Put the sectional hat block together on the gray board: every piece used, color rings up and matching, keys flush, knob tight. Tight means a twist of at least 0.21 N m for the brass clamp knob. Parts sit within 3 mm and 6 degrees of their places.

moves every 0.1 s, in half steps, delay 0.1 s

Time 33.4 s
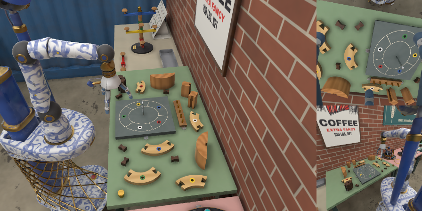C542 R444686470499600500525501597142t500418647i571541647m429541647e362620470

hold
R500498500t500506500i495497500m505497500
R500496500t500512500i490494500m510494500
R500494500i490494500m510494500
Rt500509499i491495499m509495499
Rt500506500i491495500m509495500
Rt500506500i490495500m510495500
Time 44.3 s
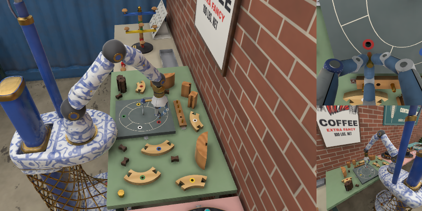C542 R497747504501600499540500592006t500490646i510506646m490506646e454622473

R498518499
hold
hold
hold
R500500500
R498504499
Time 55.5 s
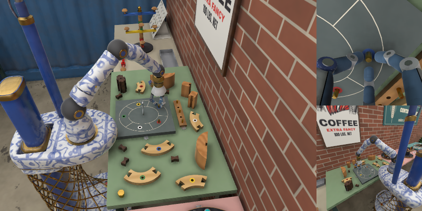C542 R498749537500600499599500512022t500481647i516509647m483509647e450632498

R528456510
R555468521m499501500
R576486530
R585496535
R585502535
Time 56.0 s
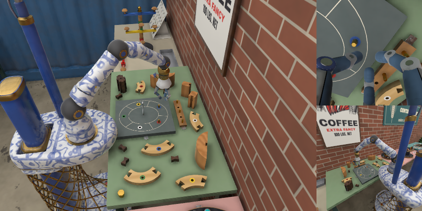C542 R508741541500600499599501512025t500479647i517510647m482510647e453635498

R580506531
R565518524
R546530519
R524534512
R511530506
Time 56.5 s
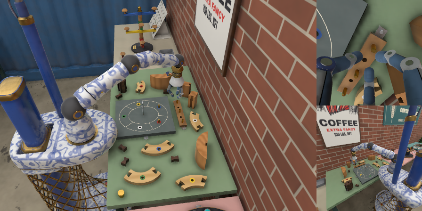C542 R527745548499600499599501512025t500479647i517510647m482510647e465660503

R503516500
hold
R500498500
hold
R500502500
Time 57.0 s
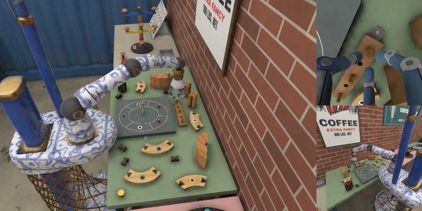C542 R528748549500600499599500512025t500479647i517510647m482510647e465662503

R500516500
R500532500
R500536500
R500532500
R500518500
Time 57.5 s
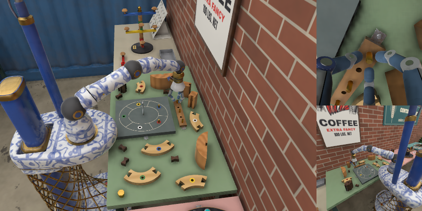C542 R528755549500600499599500512025t500479647i517510647m482510647e465665504

hold
hold
Rt500503500i497498500m503498500
Rt500505500i496497500m505497500
Ri496497500
Rt500505500i495497500m505497500
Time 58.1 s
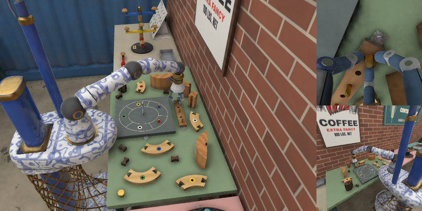C542 R528756549500600499599500512019t500483647i515508647m485509647e466666504

Rt500505500i495497500m505497500
Rt500505500i495498500m505497500
Rt500503500i498499499m502499499
Rt500505497i492496495m508496495
Rt500510494i486492490m515492490
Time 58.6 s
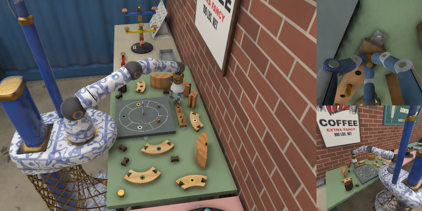C542 R528756549500600499599500512010t500487647i511506647m489506647e466666504

Rt500514492i481489488m519489487
R500496500
R500484500i483490489
R500468500
R498452499
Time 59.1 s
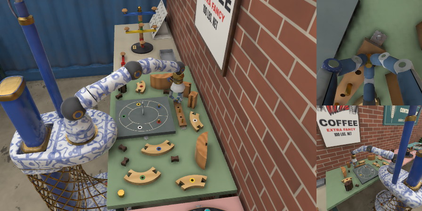C542 R528755549500600499599500512006t500488646i509505646m490506646e466665504

R493444499
R466454498
R434468496
R411482495
R403490494
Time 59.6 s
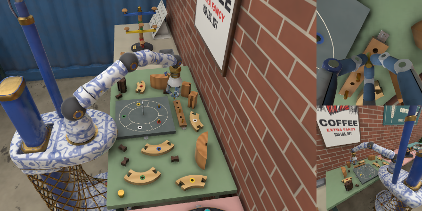C542 R518743548500600499599500512006t500488646i509505646m490506646e458646502

R398496493
R400496494
R401496492
R401496492
R398496493
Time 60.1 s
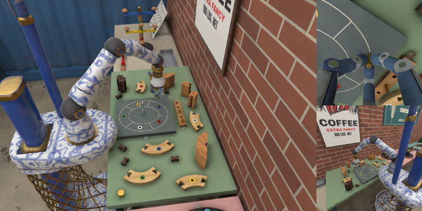C542 R492742546501600500599499512006t500488646i509505646m490506646e444629501

R400496494
R404496495
R413502497
R438520497
R466536498
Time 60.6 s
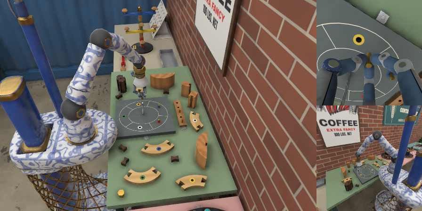C542 R469742545501600499599500512006t500488646i509505646m490506646e433621500

R486540499
R496530499
R498516499
hold
hold
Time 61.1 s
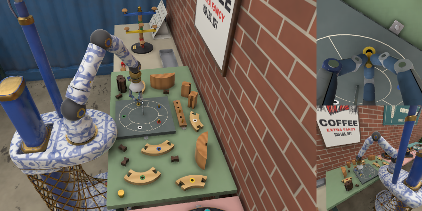C542 R464750545500600499599500512006t500488646i509505646m490506646e433624503

hold
R500500500
R500504500
R500506500
R500506500
R500506500
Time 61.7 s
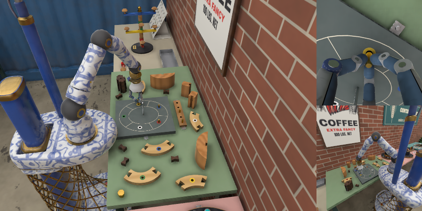C542 R464751545500600499599500512006t500488646i509505646m490506646e434624504

R500508500
R500510500
R501510498t500514492i484491489m517489489
R501510498
R500510500
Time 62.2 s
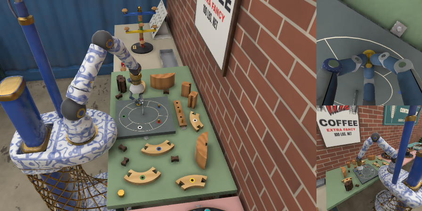C542 R464754545500600499599500512006t500489646i509505646m490505646e435626505

R500512500
R500510500t500510495i488494493m513492493
R500506500t500503498i496498498m504498498
Rt500499500i501500500m499500500
Rt500498500i501500500m499501500
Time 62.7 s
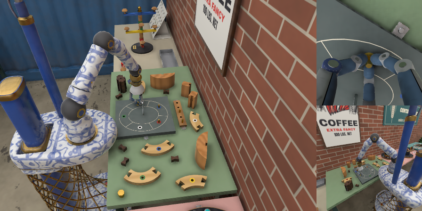C542 R464756545500600499599500512009t500487646i510506646m489506647e435627506

Rt500498500i501501500m498501500
Rt500498500i502501500
Rt500495500i505503500m495503500
Ri505503500
Rm497502500
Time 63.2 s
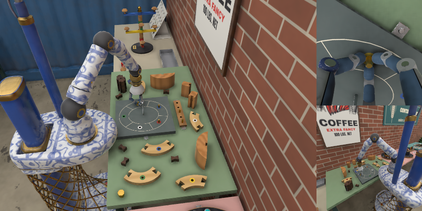C542 R464756545500600499599500512018t500482646i514508646m485508647e435627506

hold
hold
Rt500499501
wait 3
R500474500
R500450500
R501440498
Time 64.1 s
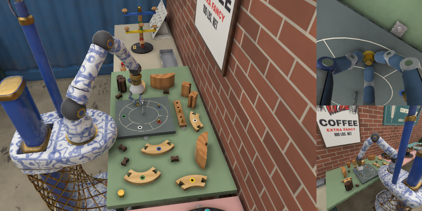C542 R464750545500600499599500512022t500480647i516509646m484509647e434624504

R507444495t500499500i502501501m499501500
R531456481
R559472465i501501500
R579488453
R587496449
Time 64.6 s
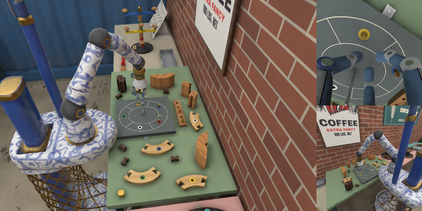C542 R475741538500600499599500512024t500479647i517510647m483510647e436620496

R588500448
R588500448
R587500449
R585500448
R588500448
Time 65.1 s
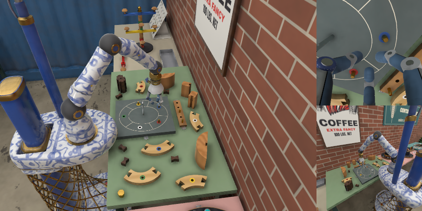C542 R498741525499600499599501512025t500479647i517510646m483510647e448624490

R587500446
R588500448
R587500449
R584500450
R580502451
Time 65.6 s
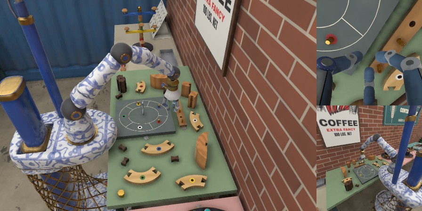C542 R519741512499600499599501512025t500479647i517510646m483510647e458631484

R567516459
R549530470
R528534484
R511530493
R501518498
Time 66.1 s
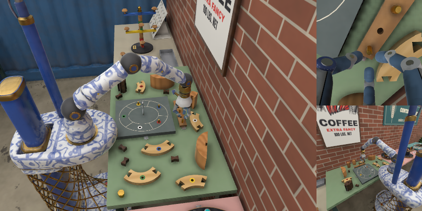C542 R533747504499600499599501512025t500479647i517510646m483510647e467641481

R500506500
hold
hold
R500516500
R500532500
R500538500
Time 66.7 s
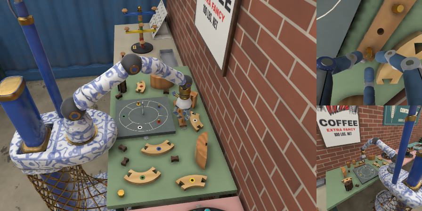C542 R533750504500600499599501512025t500479647i517510646m483510647e468643481

R500530500
R500518500
R500506500
hold
Rt500504500i498499500m503499500
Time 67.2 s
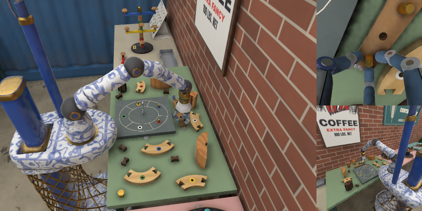C542 R533756504499600499599501512025t500479647i517510646m483510647e470647482

Rt500506500i496498500m504497500
Rm504497500
Rt500506500i496498500m505497500
Rt500506500i496497500m505497500
Ri496497500m505498500
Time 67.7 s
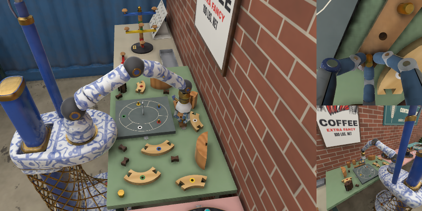C542 R533756504500600499599501512013t500486647i513508646m487507647e470646482

Ri496497500
Rt500504498i496498498m505497497
Rt500510495i490494494m511493493
Rt500513492i485492490m516491489
R500498500t500512493i486492491m514492491
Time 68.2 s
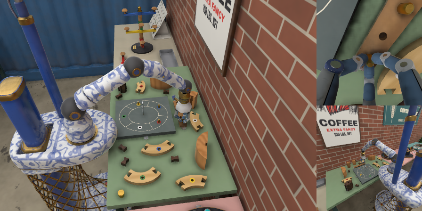C542 R533756504499600499599501512007t500489647i511506647m490506647e470646482

R500484500t500512493i485492490m515491490
R500466500t500514493i483490489m518490489
R498452499t500514492i482490488m518490488
R491446498
R464456494
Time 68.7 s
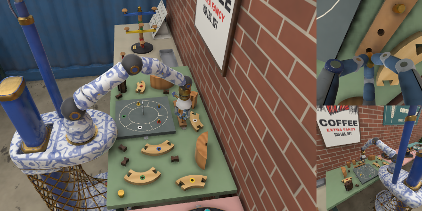C542 R532747504500600499599500512006t500490646i511506646m490505646e467641481

R432468489
R412482486
R404492482
R401496482
R399496483
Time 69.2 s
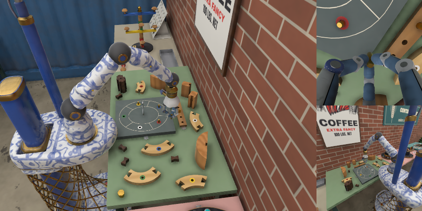C542 R513743500500600500599500512006t500490646i511506646m490505646e457627478

R399496483
R399496483
R401496482
R401498482
R403498484
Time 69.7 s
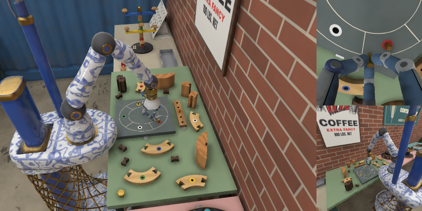C542 R486742496500600500599500512006t500490646i511506646m490505646e442614476

R410500484
R438518488
R467538494
R486540499
R494530501
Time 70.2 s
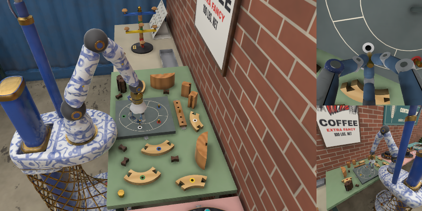C542 R469747493500600499599500512006t500490646i511506646m490505646e437611476

R498516499
hold
hold
hold
R500500500
R500504500
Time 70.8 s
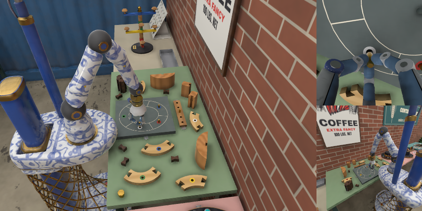C542 R468750493500600499599501512006t500490646i511506646m490505646e439613477

R500506500
R500506500
R500506500
R500508500
R500508500
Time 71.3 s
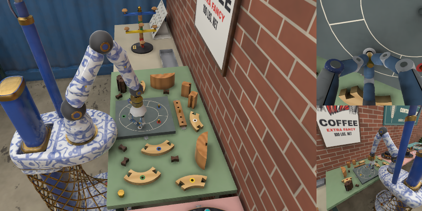C542 R468751493500600499599501512006t500490646i511506646m490505646e440614478

R500510500
R498512499
R500512500
R500510500
R500510500t500509495i487493492m514493492
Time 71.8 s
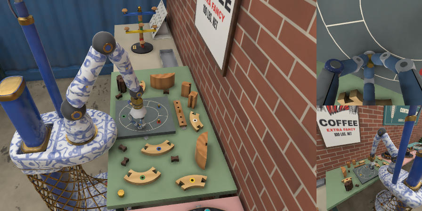C542 R468754493499600499599501512006t500490646i511506646m490505646e442615479

Rt500503499i496498498m504498498
Rt500499500i501500500m499500500
Rt500499500i501501500m499501500
Rt500498500i501501500m499501500
Rt500498500i502501500m498501500
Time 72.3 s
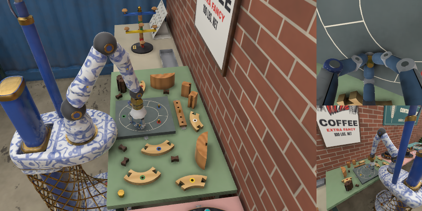C542 R468755493500600499599501512011t500488647i512507646m488506647e443616479

Rt500494500i504502500m496503500
Ri504502500
Ri502501500
hold
hold
hold
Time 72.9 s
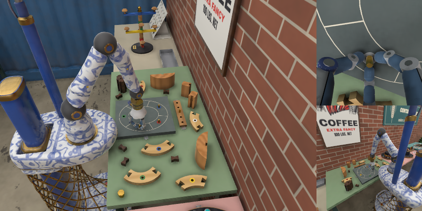C542 R468755493500600499599501512020t500482647i516509646m484509647e443616480

R500476500
R500452500
R500440500
R507442503t500497500i502501500m498501500
R535456518
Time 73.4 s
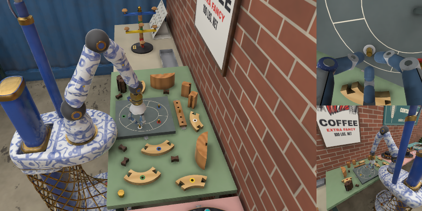C542 R469746493500600500599500512020t500482647i516509646m484509647e437611476

R562474532
R580488544
R589496549
R589500549
R589500549
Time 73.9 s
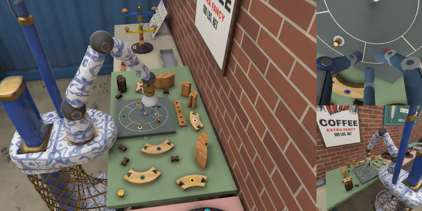C542 R490741504499600499599501512025t500479647i518510646m483510647e443616479

R589500549
R589500549
R589502549
R589500549
R589500549
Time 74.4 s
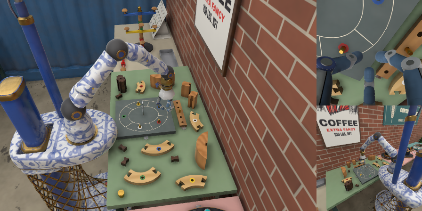C542 R514741517499600499599501512025t500479647i518510646m483510647e456630486

R585504545
R570516538
R551530528
R530534517
R513532506
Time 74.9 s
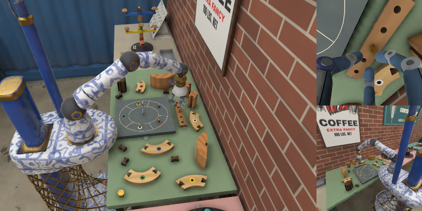C542 R530746526499600499599501512025t500479647i518510646m483510647e466647492

R504518501
hold
hold
hold
hold
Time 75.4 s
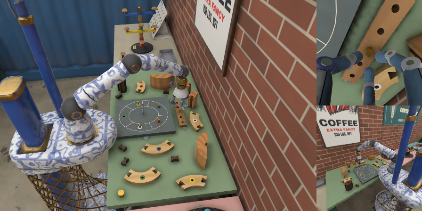C542 R530748526500600499599501512025t500479647i518510646m483510647e466649492

R500516500
R500534500
R500538500
R500530500
R500516500
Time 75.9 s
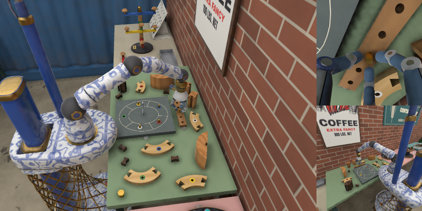C542 R530755526499600499599501512025t500479647i518510646m483510647e468652493

R500506500
hold
Rt500503500i498499500m503498500
Rt500505500i496498500m505497500
Rt500505500
Rt500505500i496498500m505497500
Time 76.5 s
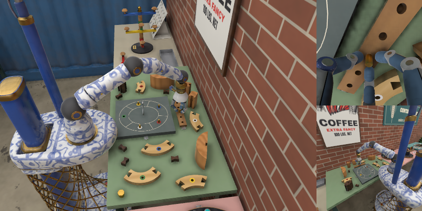C542 R530756526500600499599500512021t500482647i516510646m484509647e468653493

Rt500505500i496498500m505497500
Rt500505500i496498500m505497500
Rt500504500i496498500
Rt500501500i499499500m502499499
Rt500506496i493495495m509495494
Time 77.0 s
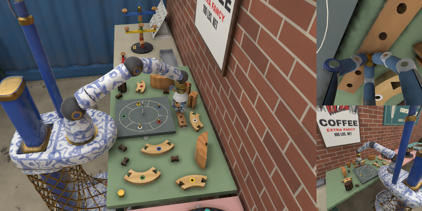C542 R530756526500600499599500512009t500488647i512507647m490506648e468653493

Rt500512493i486492491m516491489
R500498500t500514492i483490489m518489488
R500484500t500510495i488493493m513492492
R498466499
R497450500m512493493
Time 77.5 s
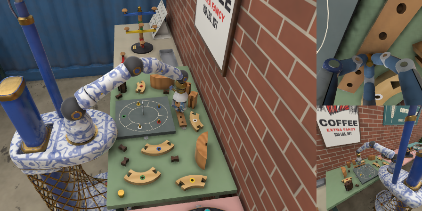C542 R530754526500600499599500512007t500489646i511506646m491505646e467651493

R490440502
R457446509
R421460516
R401472521t500511495i487492492m513492492
R396478521t500512494i485491491m515491491
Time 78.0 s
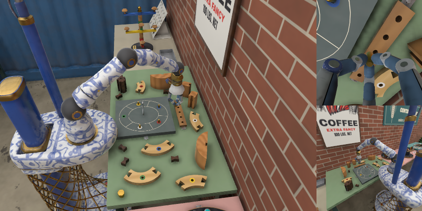C542 R519741529500600500599500512007t500489646i511506646m491505646e457635492

R393482522t500514493i483490489m517490489
R392482523t500514492i482490488m518490488
R392482523
R393482522
R391484518
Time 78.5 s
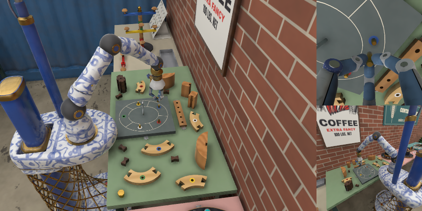C542 R493737534501600499599499512006t500489646i511506646m492505646e444623493

R392486510
R393494493
R396502476
R403510455
R411516441
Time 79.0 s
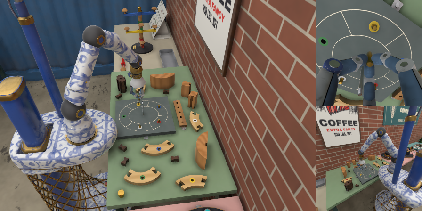C542 R462735533501600500599499512006t500489646i511506646m492505646e426612489

R419520432
R426526433
R448540450
R471550472
R488548490t500512494i485491491m514491491
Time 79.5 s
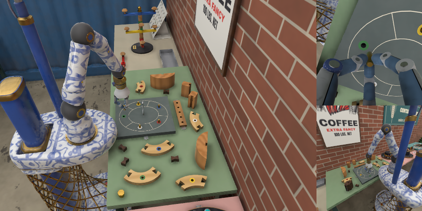C542 R443743518500600500599500512006t500489646i511506646m492505646e422609487

R495536496t500513493i483490489m516490489
R498518499t500514492i483489488m517490488
Rt500512494i485491491m514491491
hold
Rt500510495i488492493m511493493
